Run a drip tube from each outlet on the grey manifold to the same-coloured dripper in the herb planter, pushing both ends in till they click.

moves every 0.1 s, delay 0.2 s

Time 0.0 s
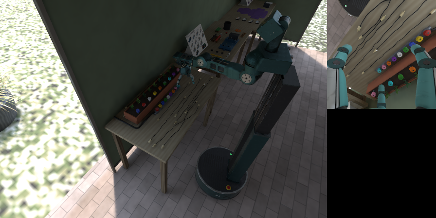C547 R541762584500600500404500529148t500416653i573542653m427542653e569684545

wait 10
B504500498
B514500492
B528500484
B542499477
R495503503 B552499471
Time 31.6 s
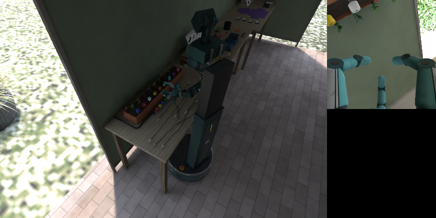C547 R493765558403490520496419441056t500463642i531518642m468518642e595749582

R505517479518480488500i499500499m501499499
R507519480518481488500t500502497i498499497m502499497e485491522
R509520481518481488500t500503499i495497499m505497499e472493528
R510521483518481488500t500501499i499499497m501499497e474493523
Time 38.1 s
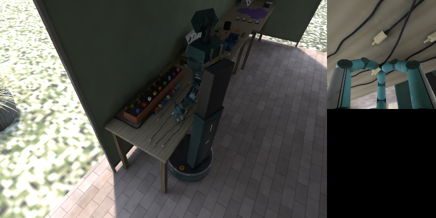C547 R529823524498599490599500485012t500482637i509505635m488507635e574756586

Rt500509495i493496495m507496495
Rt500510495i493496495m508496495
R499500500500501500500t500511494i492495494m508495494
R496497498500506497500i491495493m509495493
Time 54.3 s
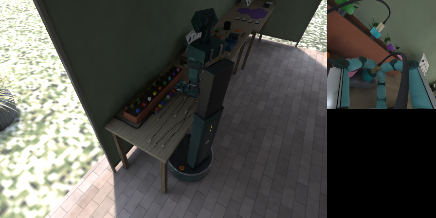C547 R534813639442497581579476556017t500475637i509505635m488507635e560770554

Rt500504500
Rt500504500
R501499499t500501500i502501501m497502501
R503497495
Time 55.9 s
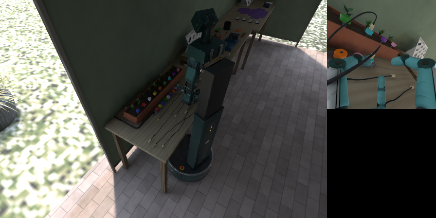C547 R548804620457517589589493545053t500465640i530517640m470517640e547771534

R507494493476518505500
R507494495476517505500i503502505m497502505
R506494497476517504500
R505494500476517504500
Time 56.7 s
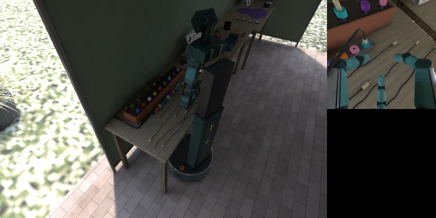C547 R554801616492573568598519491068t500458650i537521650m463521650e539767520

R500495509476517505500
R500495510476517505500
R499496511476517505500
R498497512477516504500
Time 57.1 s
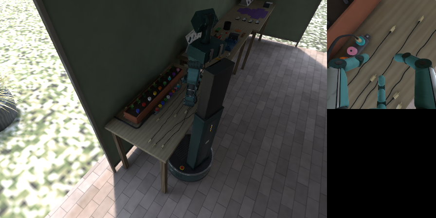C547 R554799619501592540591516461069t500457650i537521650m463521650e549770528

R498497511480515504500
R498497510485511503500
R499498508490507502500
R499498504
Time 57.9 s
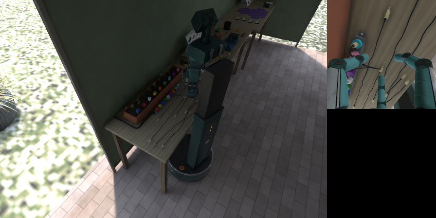C547 R554797625500600504576502435069t500457650i537521650m463521650e556770553

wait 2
Rt500501499i499499499m501499499
Rt500503499i495497499m505497499
Rt500500499i499500499m501500499
Rt500504500i494497499m506497499
Rt500499499i502501499m498501499
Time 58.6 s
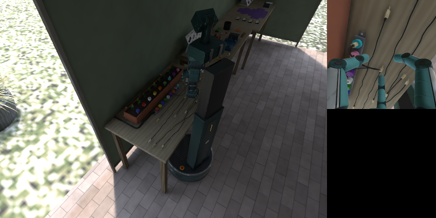C547 R554798624500600504576503435064t500459649i535520649m465520649e556771553

R499489502499501500500t500504494i498499494m502499494
R497474504498502500500i499499494m501499494
R492467508503497498500t500504494i498499496m502499496
R486471511509489494500t500510498i488493496m512493496
R481477511513483491500t500499500i500500499m500500499
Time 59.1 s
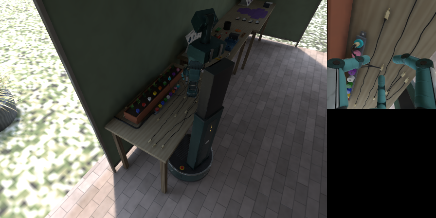C547 R553793625500600503575502434058t500462645i532519644m468519644e556770556

R478482510515480490500t500502501i495497497m505497497
R477485507516479489500t500494502i506503500m494503500
R475487506516478489500t500497500
R474488504515477489500t500498498
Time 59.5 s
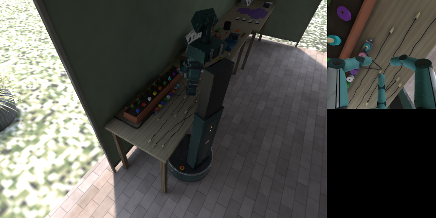C547 R546782630509598520587502451049t500466643i528516642m472516642e555769560

R473489503515477489500
R471489501515477490500
R471489499514477490500
R470490496514477489500
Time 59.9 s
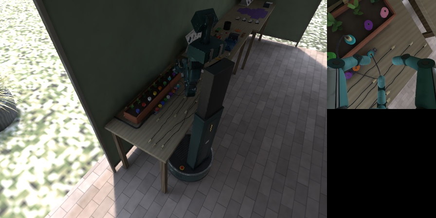C547 R536777633514588545598494482056t500463642i531518642m469518642e552770556

R470491496514477489500
R470492494514477489500
R470493492514477489500
R471493490514477489500
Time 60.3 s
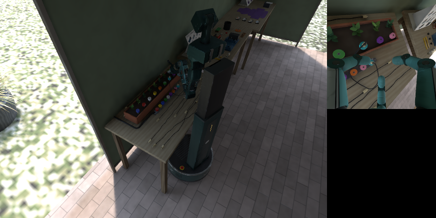C547 R523772633508574566597478512057t500463642i532518642m468518642e550771551

R471494489514477489500
R471494488514476489500
R472495486514476489500
R472496484514477489500
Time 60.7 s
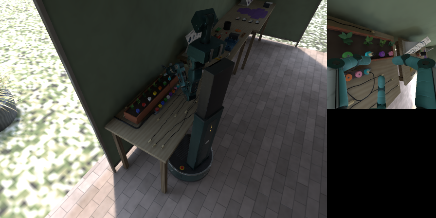C547 R510768629495559581583458536057t500463642i532518642m468518642e551771546

R473497483514477489500
R474497482514477489500
R475498481514477489500
R475498480515477489500
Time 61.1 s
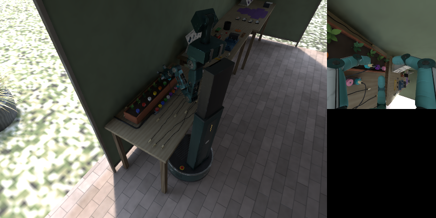C547 R497766623475544586560437550057t500463642i532518642m468518642e554771542

R476499479515477489500
R477499478515477490500
R478500477515477490500
R479501476515477490500
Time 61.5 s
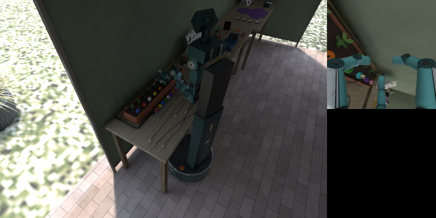C547 R486765615453532582531418549057t500463642i532518642m468518642e557771538

R480501476516477489500
R481502475516478489500
R482503474516478490500
R484503473516477491500
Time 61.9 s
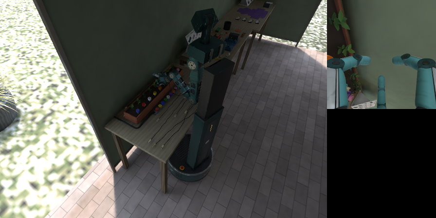C547 R477765604432524569503406535057t500463642i532518642m468518642e560771537

R485503473516477491500
R486504472516478490500
R487505472516478490500
R488505471516477491500
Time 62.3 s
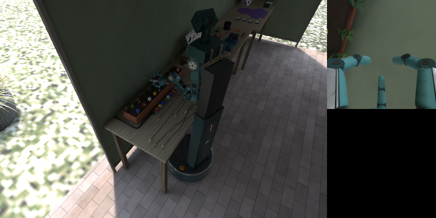C547 R469766593415521549481402509057t500463642i532518642m468518642e562771536

R489506471516477491500
R491506471517477491500
R492507471517478492500t500501499i499499499m501499499
R494508471517478492500
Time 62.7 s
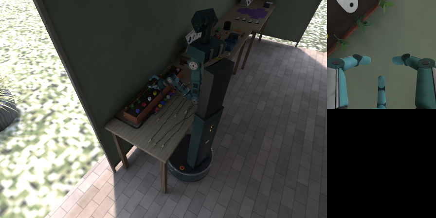C547 R463768580406525525470407478057t500463642i532518642m468518642e564771536

R495508471517477492500t500502498
R496508471517477492500t500502499i498499500m502499500
R497509471517477492500t500499500i500500499m500500499
R499510471517477493500t500502498i499499499m501499499
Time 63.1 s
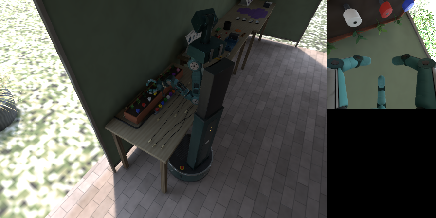C547 R461772567406533501472420447054t500465641i531518641m469518641e564771537

R501510472517478493500t500507498i491495496m509495496
R501508481512484495500t500500501i500500499m500500499
R500503491t500501499i499499499m501500499
Rt500498499i502501498m498501498
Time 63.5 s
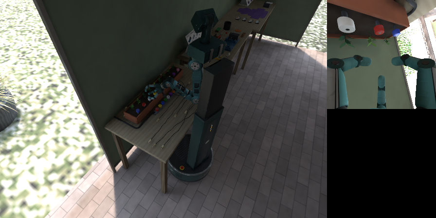C547 R460776554413546481485440422049t500468639i528516640m472516640e564771539

R500500500500500500500t500499498i501501499m499501499
Rt500499499
Rt500500499i500500499m500500499
R501503493505494498500t500502499i498499499m502499499
R503508482511485495500t500500499i500500499m500500499
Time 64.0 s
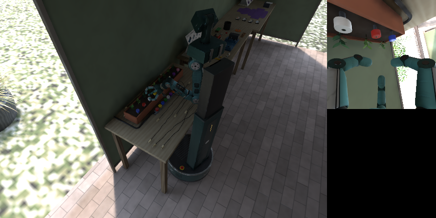C547 R460777552416548477490444418048t500467638i528516637m472516638e564771539

R505511475516479493500t500502499i498499499m502499499
R506513474517477493500t500506497i493496496m507496496
R507514474517477493500t500502500i499499500m501499500
R509515476517477493500t500502499i495497498m505497498
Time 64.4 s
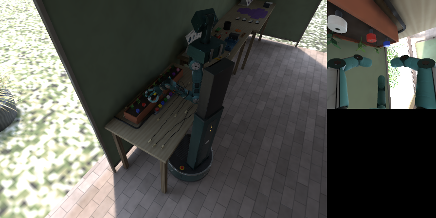C547 R461780546423557470502456410046t500468637i527516636m473516637e564771540

R511515477517477494500t500500501i501501502m499501502
R512515479517477494500
R513516480517477493500t500501500i500500501m501500500
R514517483517477493500t500501501i500500501m500500501
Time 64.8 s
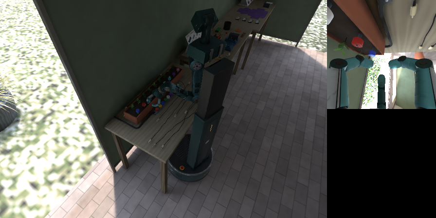C547 R465787535441572464529477407037t500471635i523513635m477513635e563771542

R515519485517477493500t500503500i497498499m503498499
R515519487517478493500t500501501i500500501m500500501
R516520489518478493500t500502499i498499499m502499499
R516521492518478492500t500505497i493496496m507496496
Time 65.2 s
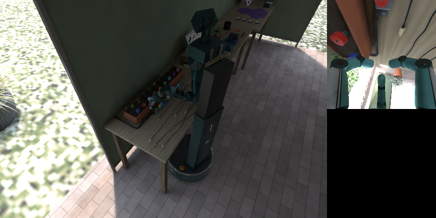C547 R472795528461586468558495418037t500473636i523513636m477513636e564771543

R516524496517481491500t500499500i499500500m501500500
R515527500515484490500t500499501i501501501m499501501
R512529502510490490500t500499502
R507528503506496491500
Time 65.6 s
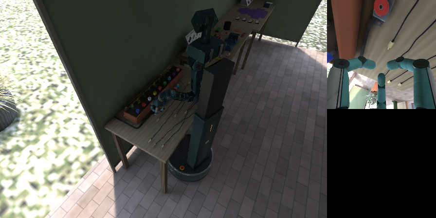C547 R479804525480596482580506440028t500476635i518511634m482511634e563771545

R503519503503500494500
R501508501
hold
hold
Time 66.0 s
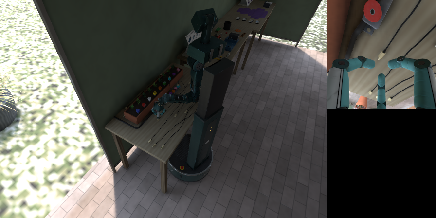C547 R483815526494599492585501448033t500475637i522512636m479512636e562771544

R501511502
R501523503
R502527503500500499500
R501524502
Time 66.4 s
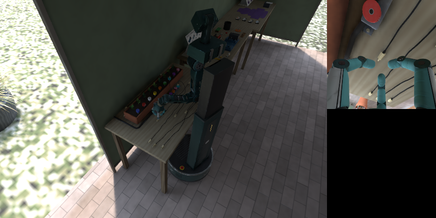C547 R483817526494599492585501448033t500475637i522512636m478512636e562771544

R500518501
R500513501
R500508500
R501505500
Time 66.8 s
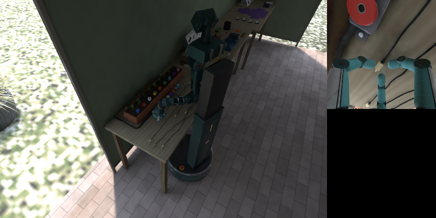C547 R483827527495600492585500448033t500475637i522512636m478512636e564771545

hold
hold
Rt500504500i498499501m502499501
Rt500506500i496498501m504498501
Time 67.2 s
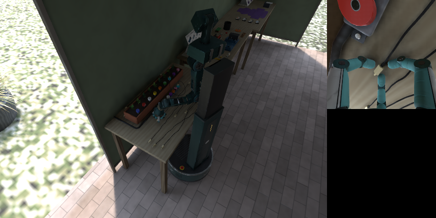C547 R484829527495600492585500448033t500475637i522512636m478512636e564771545

Ri496498500m504498500
Rt500504500i495497500m505497500
Rt500503500i495497500m505497500
Rt500503500i495497500
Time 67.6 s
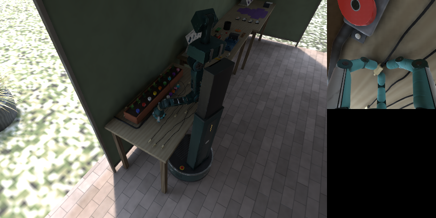C547 R484829527495600492585500448025t500481637i518511637m482511637e564771545

Rt500498500i495497500m500500499
Ri495497499
Ri495497499
Ri495497500
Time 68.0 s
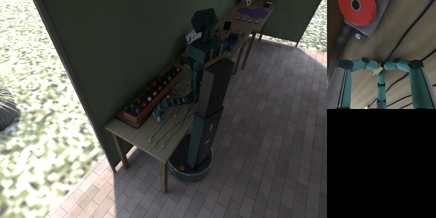C547 R484829527495600492585500448018t500481637i513507637m484509637e564771545

Rt500504498i496497497m505497498
Rt500512493i488493489m513492491
Rt500513492i488493488m514492490
R499498500t500511494i489494491m511494492
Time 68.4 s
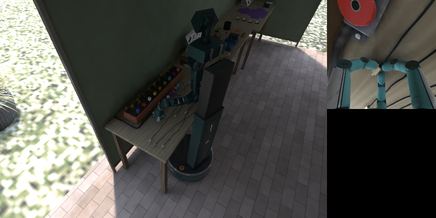C547 R484829527495600492585500448014t500481636i508505636m486508635e564771545

R499495500t500512494m510494493
R500489500t500513493i489494491m510494493
R500484500t500514492m511494492
R501480500t500515491i488493489m512493490
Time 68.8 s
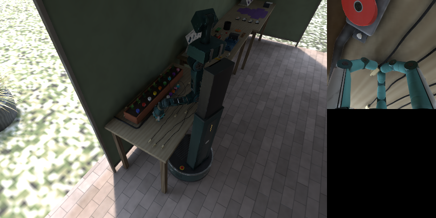C547 R483828527495600492585500448009t500481636i506504634m489506634e564771545

R500479500i487493489m512493490
R500486500t500516490i487492487m513493489
hold
Rt500518489i486492486m513492488
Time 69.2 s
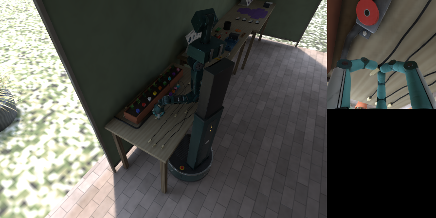C547 R483820527495600492585500448007t500481637i505503635m491505634e563771545

hold
R500498500499500500500t500519488i485491485m514492487
R501490502495502498500
R503481504489505496500t500520487i484491484m515491486
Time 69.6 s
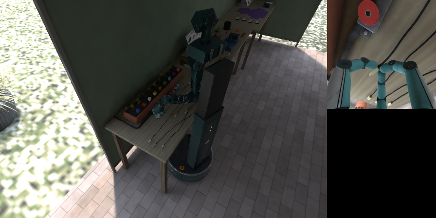C547 R483819527495600492585500448007t500481637i505503634m491505634e563771545

R506478506481508494500
R510481509476509493500
R511482511473510495500
R511481512473511498500
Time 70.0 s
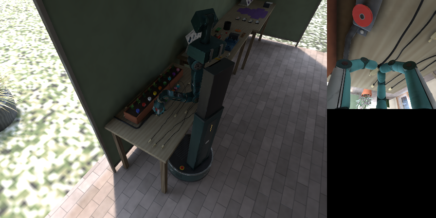C547 R485812528499596472580484442007t500480637i504502635m491505634e563771543

R510478514473512501500
R509475516474513503500
R509473518475514506500t500521486i484490482m516491485
R509471520476515509500t500523484i481489479m518489482
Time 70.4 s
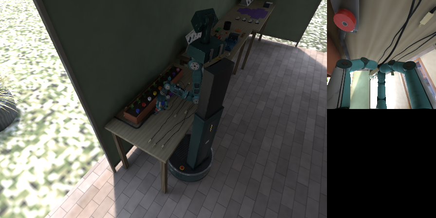C547 R490803533493578438571460441006t500480637i504502635m491505634e566770538

R509470523478516511500t500524483i480489477m519489480
R510469526479517512500i480488476m519489479
R512470528481518513500t500525482m520488479
R514470529482519513500t500525481i480488475m520488478
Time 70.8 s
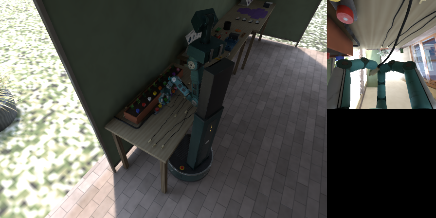C547 R493790541468551420564450442006t500480637i504502635m492505634e565770530

R517472530483520513500
R519473531484521513500t500526481i479488474m521488477
R521476532484522513500
R523478532484522512500
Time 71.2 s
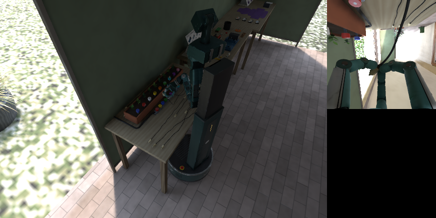C547 R499776554438522425557447438006t500480637i504502635m492505634e559769524

R524481531483522511500
R525483531482522510500
R526486531481521509500
R526489531480520508500
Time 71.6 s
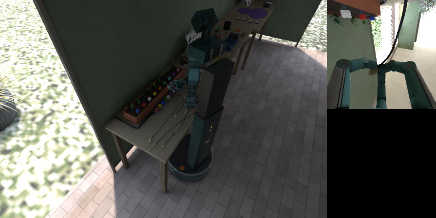C547 R508767567415494447546441434006t500480637i504502635m492505634e550769522

R525492532478519508500
R524494532477517508500
R524497533477516508500t500525481i481488476m519488479
R524499534476515508500t500522485i485490482m515490484
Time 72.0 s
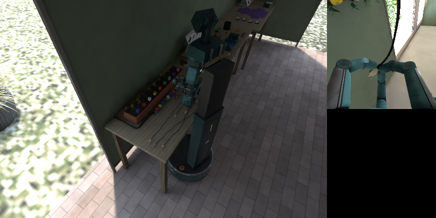C547 R519761581407472479535427442006t500480637i503502635m492505634e545770526

R523501535475515508500t500520486i486491484m514491486
R523502536475514508500i486491484m514491486
R522504538475513509500i486491484m514491486
R522506540475513509500
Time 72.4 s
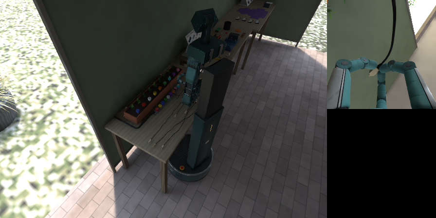C547 R529761596410459512534414462006t500480637i503502635m492505634e546770531

R521508541475512510500
R521509543475512510500i486491484m514491486
R519510544475512511500i486491484m513491486
R518512545475512511500t500522486i485490483m515490485
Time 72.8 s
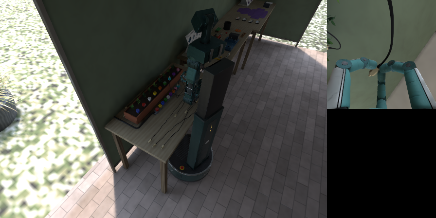C547 R539763614421456543543411488006t500480637i503502635m492505634e549771536

R516513547475512512500i485490483m515490485
R514513549476512513500t500524483i483489479m517489481
R511513550476512514500t500525481i481488476m519487479
R508513551476512515500t500526480i480487475m520487477
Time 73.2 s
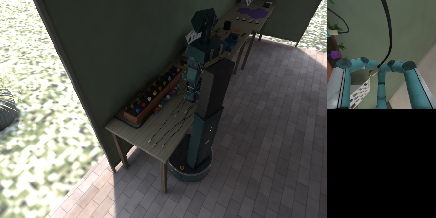C547 R547769634437464569558419510006t500480637i503502635m492505634e554771542

R503514553477511516500i480487475m520487477
R497514554478511517500i480487475m520487477
R489514554479511518500i480487474m520487477
R482514554480510518500i480487474m520487477
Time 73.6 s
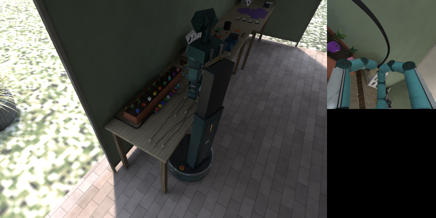C547 R550775657457478587577440523006t500480637i503502635m492505634e559771550

R474516550482509515500i480487475m520486477
R470517543486507512500i480487475m520486477
R471517532491504508500i480487475m520486477
R476515521494502503500i480487475m520486477
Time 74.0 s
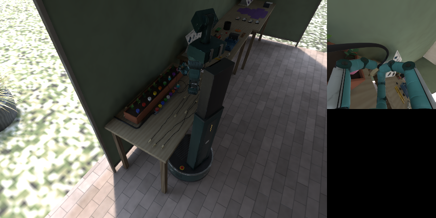C547 R543782679473494596591466523006t500480637i503502635m492505634e560768563

R486509510i480487475m520486477
Ri480487475m520486477
R500500499500500500500t500523483i483489479m516488481
Rt500520486i487490484m513490486
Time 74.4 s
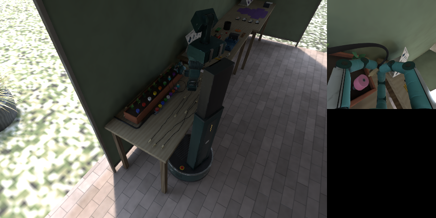C547 R535787687476500597593473523005t500480637i503502635m492505634e557766571

Ri487490484m513489486
Ri487490484m513489486
Ri487490484m513489486
Ri487490484m513489486
Ri487490484m513489486
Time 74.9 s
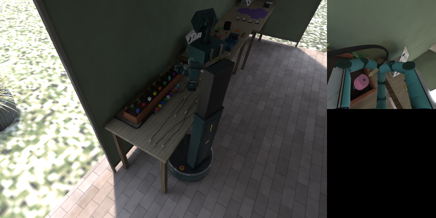C547 R535787687476500597593473523006t500480637i503502635m492505634e557766571

Ri487490484m513489486
Ri487490484m513489486
R500501500i487490484m513489486
R500506500500500501500i487490484m513489486
R501510499501500502500i487490484m513489486
R501510499i487490484m513489486
R500507500i487490484m513489486
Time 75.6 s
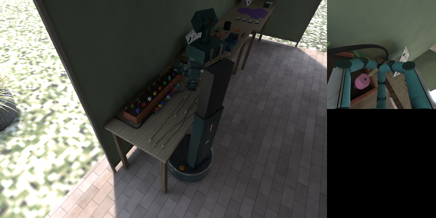C547 R535788686476500597594473523006t500480637i503502635m492505634e557766571

R500506500i487490484m512489486
R500506500i487490484m512489486
R500508500i487490484m512489486
R500510500t500522486i486489483m514488485
